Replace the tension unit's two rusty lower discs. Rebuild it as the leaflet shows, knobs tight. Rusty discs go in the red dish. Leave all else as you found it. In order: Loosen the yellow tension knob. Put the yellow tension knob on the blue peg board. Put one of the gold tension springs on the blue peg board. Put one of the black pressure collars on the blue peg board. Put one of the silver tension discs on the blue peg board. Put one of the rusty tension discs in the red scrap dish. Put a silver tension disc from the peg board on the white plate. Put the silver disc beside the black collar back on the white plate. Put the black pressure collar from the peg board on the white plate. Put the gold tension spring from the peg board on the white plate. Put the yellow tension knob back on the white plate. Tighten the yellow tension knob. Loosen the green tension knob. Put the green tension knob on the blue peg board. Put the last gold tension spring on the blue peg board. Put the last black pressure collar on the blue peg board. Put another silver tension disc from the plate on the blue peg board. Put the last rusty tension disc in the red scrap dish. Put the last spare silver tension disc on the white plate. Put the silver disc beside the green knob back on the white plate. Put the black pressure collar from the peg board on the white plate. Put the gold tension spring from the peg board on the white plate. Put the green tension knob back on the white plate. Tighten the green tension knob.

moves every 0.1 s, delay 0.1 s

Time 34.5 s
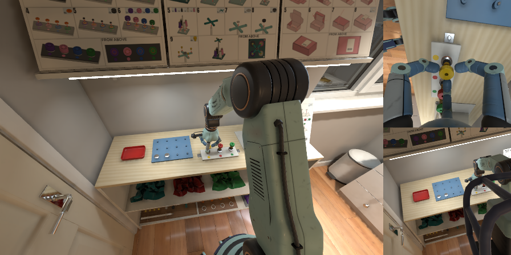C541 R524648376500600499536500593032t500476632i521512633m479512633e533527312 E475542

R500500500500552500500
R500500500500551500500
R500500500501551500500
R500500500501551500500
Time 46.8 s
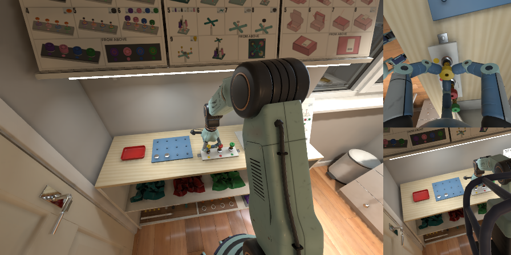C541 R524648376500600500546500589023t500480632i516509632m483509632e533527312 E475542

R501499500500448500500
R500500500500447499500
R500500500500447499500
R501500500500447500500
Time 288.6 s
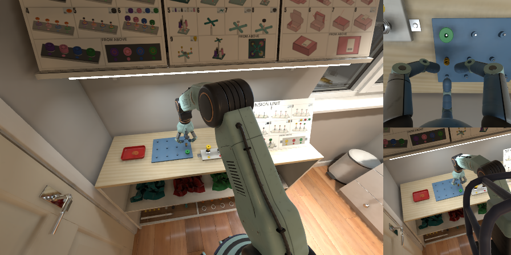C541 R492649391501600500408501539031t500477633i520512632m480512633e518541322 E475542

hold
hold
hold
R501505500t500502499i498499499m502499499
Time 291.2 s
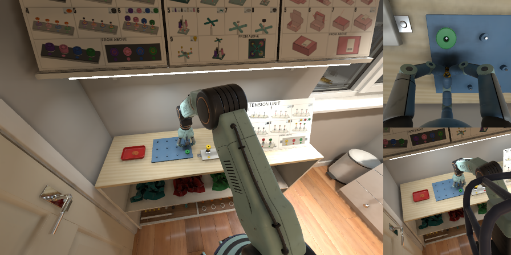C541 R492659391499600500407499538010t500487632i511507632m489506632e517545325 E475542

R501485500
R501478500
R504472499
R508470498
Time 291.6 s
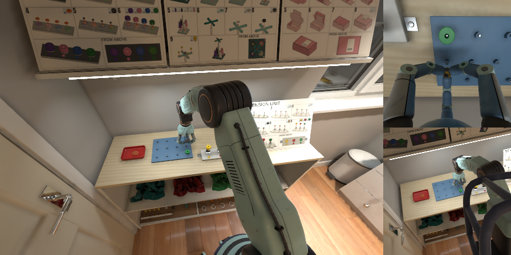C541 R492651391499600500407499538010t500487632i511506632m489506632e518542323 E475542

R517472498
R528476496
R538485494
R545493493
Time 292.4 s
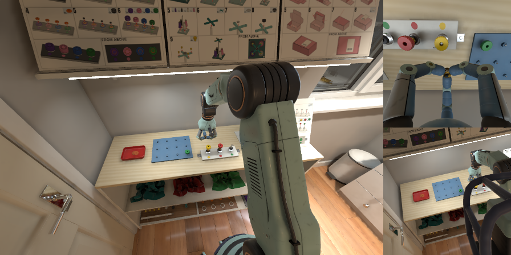C541 R523639386499600500407499538010t500487632i511506632m489506632e532529314 E475542

R552500493500501499500
R551500493
R547501493
R541501493
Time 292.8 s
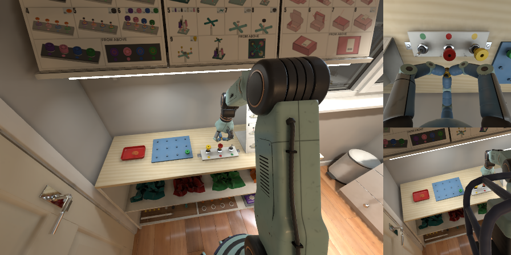C541 R545639383499600500408499538010t500487632i511506632m489506632e541526312 E475542

R532503495
R524507497
R515510498i496496497m503498498
R506509499
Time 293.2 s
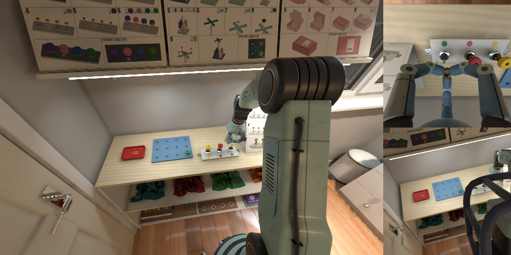C541 R558641381499600500408499538010t500487632i511506632m489506632e547526312 E475542

R501507500
hold
R500501500
hold
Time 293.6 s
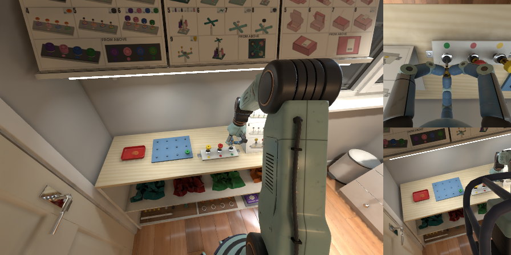C541 R559644381499600500408499538010t500487632i512506632m489506632e547527313 E475542

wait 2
R500503500
R500506499
R500506499
R500505499
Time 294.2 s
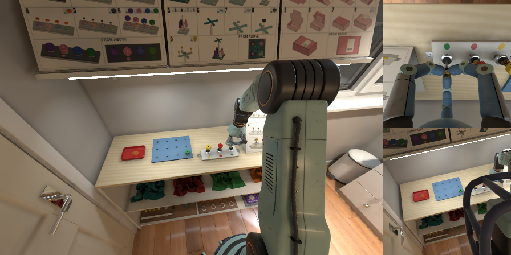C541 R559646380499600500408499539010t500487632i512506632m489506632e547528314 E475542

R500505500m502497499
R500504500
hold
R500501500
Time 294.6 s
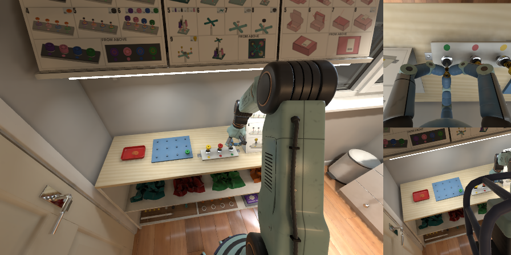C541 R559647380499600500408499539010t500487632i511506632m488505632e547528315 E475542

hold
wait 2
R500504499
R500507499m504498498
R500510500
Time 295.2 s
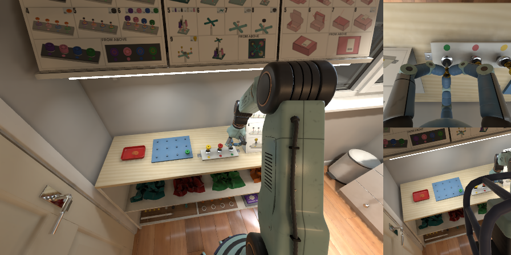C541 R559648380499600500408499539010t500487632i511506632m488505632e547528315 E475542

R500511500
R500510500
R500506500
R500503500
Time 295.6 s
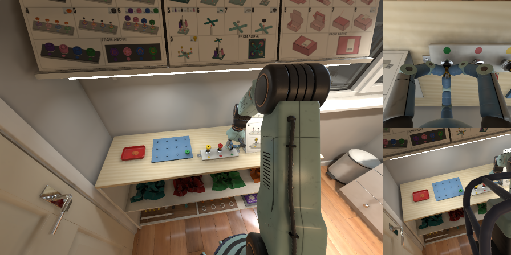C541 R559652380499600500408499539010t500487632i511506632m489505632e548530317 E475542

hold
hold
Rt500503499i497498498m503499498
Rt500501499i499499499m501500499
Rt500499500i501500500m499500500
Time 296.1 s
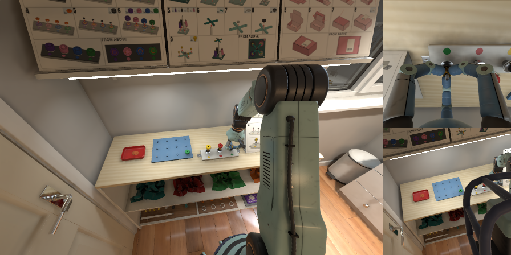C541 R559653380499600500408499539010t500487632i511506632m489505632e548531317 E475542

Rt500497500i503501500m497501500
Rt500495500i504502500m495502500
Rt500487501i511507500m489507500
Rt500490500i509506500
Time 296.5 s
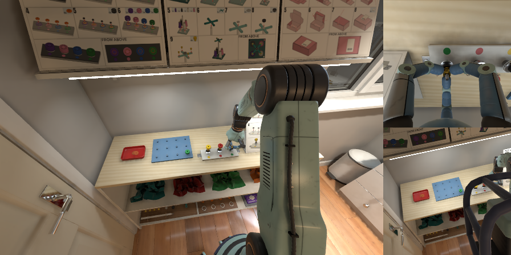C541 R559653380499600500408499539018t500482633i515507632m485507632e548531318 E475542

Rt500494500m494505500
hold
hold
R500499500
R500494500
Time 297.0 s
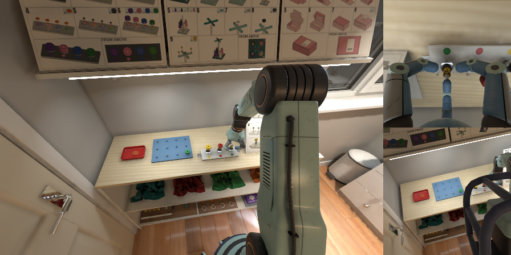C541 R559653380499600500408499539036t500474633i523513632m477513632e548531317 E475542

R499487500
R499478499
R496472499
R486475499
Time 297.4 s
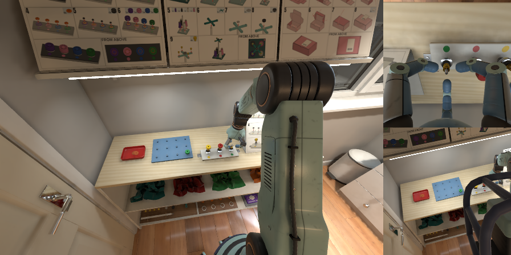C541 R558646380499600500408499538036t500474633i523513632m477513632e547527313 E475542

R474482499
R462491498
R453497496
R448500496
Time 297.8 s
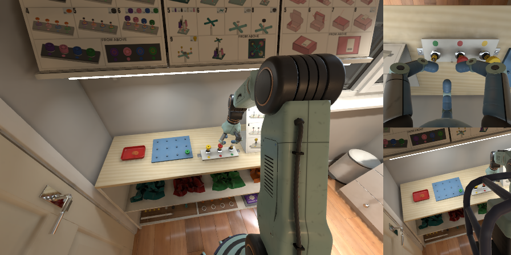C541 R545639379500600500408500539036t500474633i523513632m477513632e541524309 E475542

R446500496
R446500496
R446500496
R446500497
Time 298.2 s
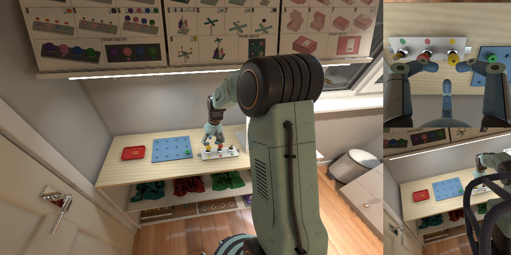C541 R522639378500600500408500539036t500474633i523513632m477513632e532525309 E475542

R447501497
R452507496
R459514497
R472521498
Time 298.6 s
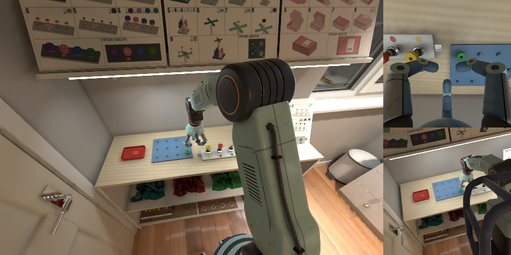C541 R502640377500600500408500539036t500474633i523513632m477513632e525527310 E475542

R485525499
R494521500
R499513500
R501506500
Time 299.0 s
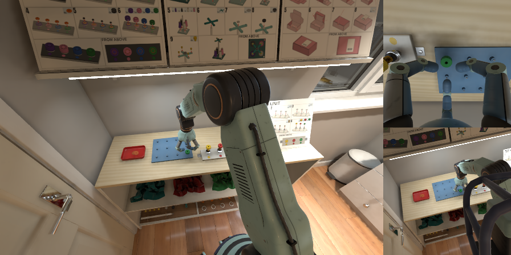C541 R494650376500600500408500539036t500474633i523513632m477513632e519533314 E475542

R501502500500500500500
hold
hold
R500505500
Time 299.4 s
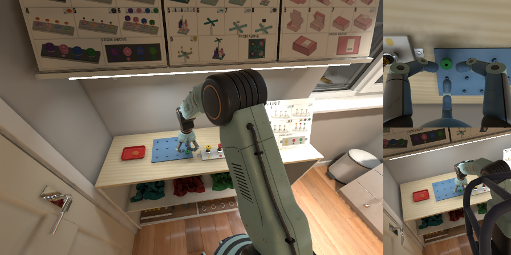C541 R494651376500600500408500539036t500474633i523513632m477513632e519533315 E475542

R500510500
R500514500
R500515500500499500500
R500512500
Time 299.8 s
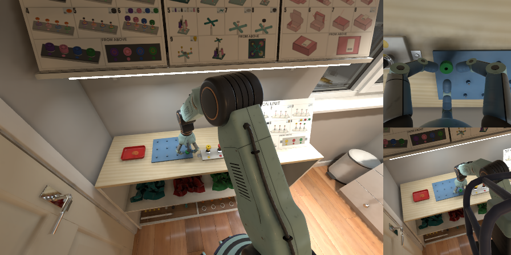C541 R494656376500600500408500538036t500474633i523513632m477513632e519535316 E475542

R500509499
R500505499
R500502500
hold
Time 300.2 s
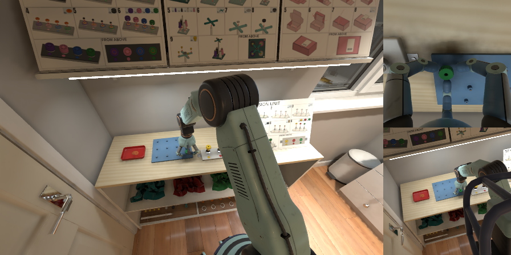C541 R494659376500600500407500538036t500474633i523513632m477513632e518536318 E475542

hold
Rt500506500i496498500m504498500
hold
Rt500506499i496498500m504498500
Rt500504500i496498500m504498500
Ri496498500m504498500
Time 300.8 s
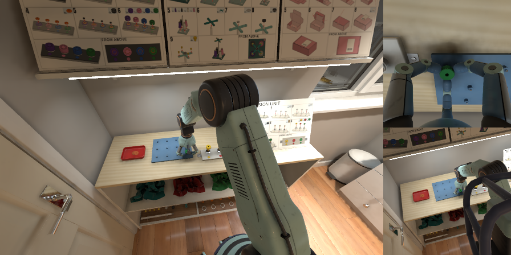C541 R494659376500600500407500538027t500479633i519511632m481511632e518536318 E475542

Rt500497500i496498500m504497500
Rt500499499i499500499m501499499
Rt500503497i497498497m504498497
Ri495498497m505498496
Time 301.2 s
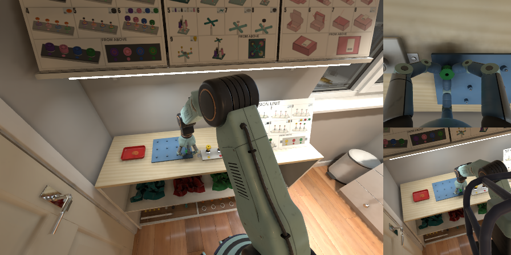C541 R494659376500600500407500538024t500479632i517510632m483509633e518536318 E475542

Rt500502499i497499498m503499498
R500496500
R500491500
R501483500i497499499
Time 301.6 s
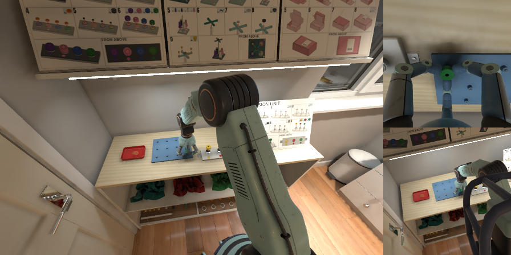C541 R494659376500600500407500538023t500480632i517509632m483509632e518536318 E475542

R501475500m503498498
R505469501
R512468501t500502499i496499498
R523472501m504498498
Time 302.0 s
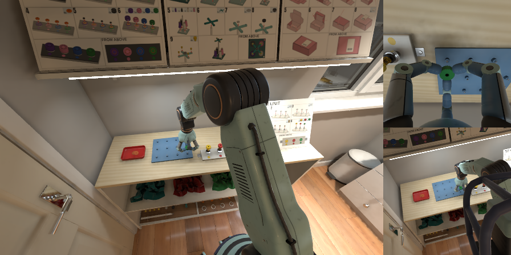C541 R495648377500600500407500538023t500480632i517509632m483509632e520531313 E475542

R535480502
R546487504i496498498
R552495505
R555499505
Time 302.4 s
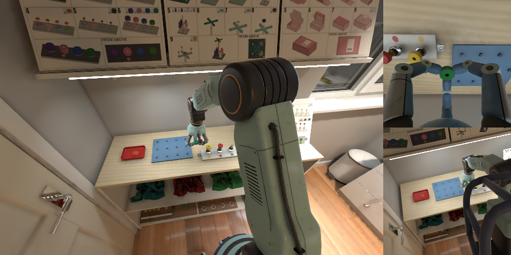C541 R509639377500600500407500538023t500480632i517510632m483509632e528526309 E475542

R555501504500501499500t500503499i495498498m505498498
R555500504
R554500504
R552500504
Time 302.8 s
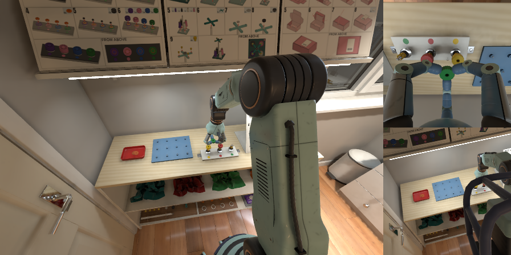C541 R533639379499600500408499538022t500481632i517509632m483509632e537524309 E475542

R548500504
R539502503
R529507502
R518510502
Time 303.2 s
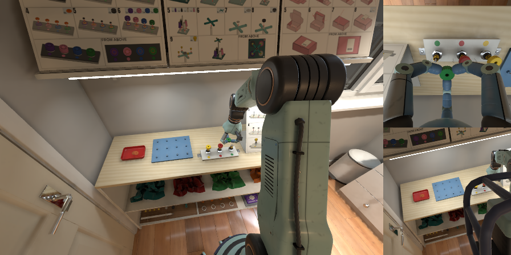C541 R553639380499600500408499538022t500481632i517509632m483509632e545525310 E475542

R508509501
R502507500
R500504500
hold
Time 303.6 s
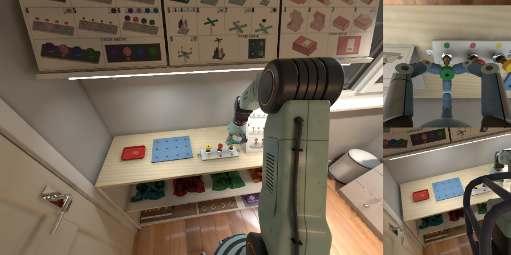C541 R558643380500600500408500538022t500481632i517509632m484509632e547527313 E475542

hold
hold
R500503499
R500505499
R500506499
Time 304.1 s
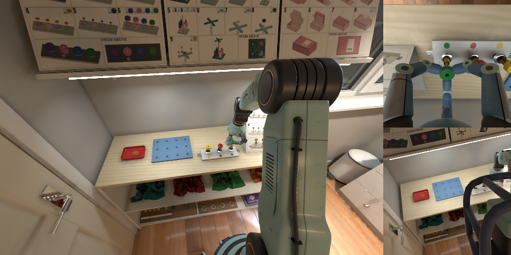C541 R558644380500600500408500539022t500481632i517509632m483509632e547527313 E475542

R500505499
R500505500
R500505500
R500504500
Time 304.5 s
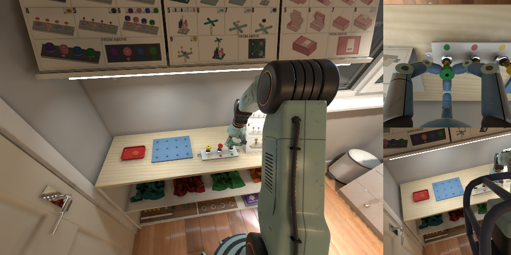C541 R559646380500600500408500539022t500481632i517509632m484509632e547528314 E475542

R500503500
hold
hold
hold
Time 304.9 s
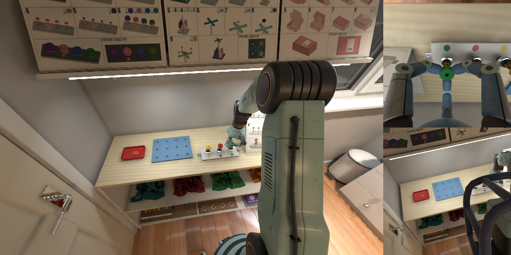C541 R559648380500600500408500539022t500480632i516509632m483509632e547528315 E475542

R499500500500522500500
R500500500500544500500
R500500499500551500500
R500500499500551500500
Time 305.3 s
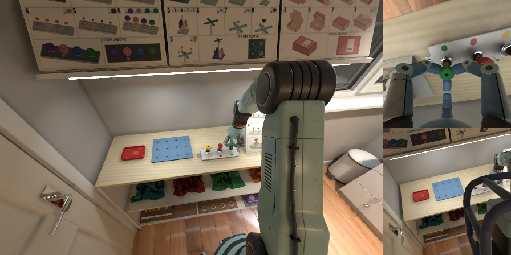C541 R559648380500600500431500572022t500481632i517509632m484510632e547528315 E475542

R500500500500552500500t500503498i495500498m504497498
R500500500500552501500
R500500499500552501500
R500500499500552500500
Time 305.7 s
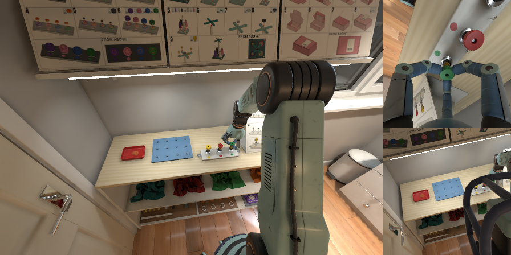C541 R559648380500600500492500600022t500481632i516510632m483509632e547528315 E475542

R500500500500552500500
R500500500500551500500
R500500500500551500500
R500500500500551500500
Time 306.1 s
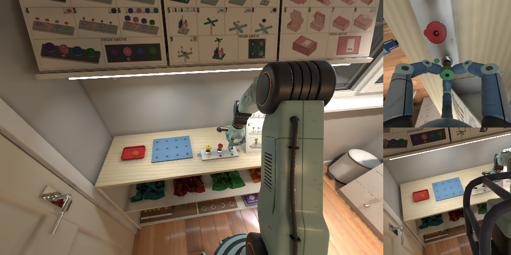C541 R559648380500600500565500576022t500481632i516510632m483509632e547528315 E475542

R500500500500552501500
R500500500500552501500
R500500500500551500500
R500500499500551500500
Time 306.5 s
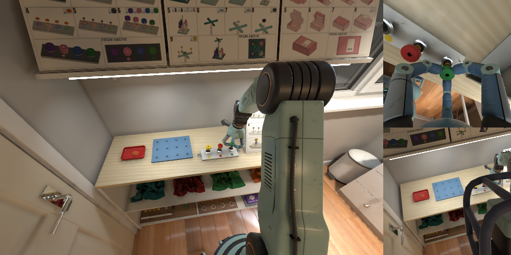C541 R559648380500600499600500499022t500481632i516510632m483509632e547529315 E475542

R500500499500552500500
R500500500500552500500
R500500500500552500500
R500500500500553500500
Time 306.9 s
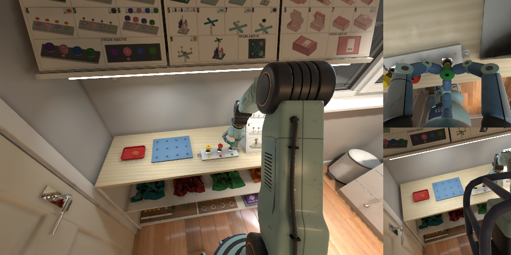C541 R559648380500600499571500429022t500481632i516510632m484509632e547529315 E475542

R500500500500552500500
R500500500500549500500
R500500499500529500500
R500500499500510500500
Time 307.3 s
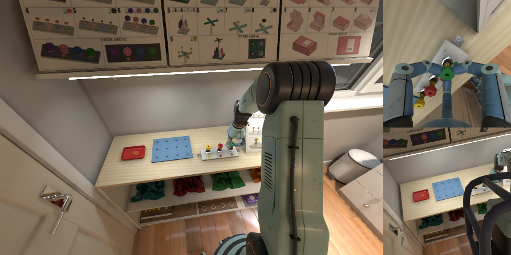C541 R559648380499600499511499401022t500481632i516510632m484509632e548529315 E475542

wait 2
Rt500502498i496499498m503499498
Rt500501499i499500499m501500499
Rt500499500i501501500m499501500
Rt500497500i503502500m497502500
Rt500496500i503502500m497502500
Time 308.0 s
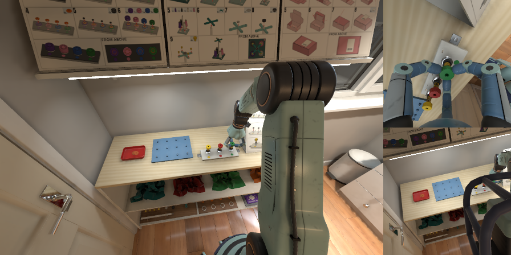C541 R559648380499600499502499400024t500480632i517510632m483509632e547529315 E475542

hold
Ri502501500m498501500
hold
R500500501500496500500m499501500
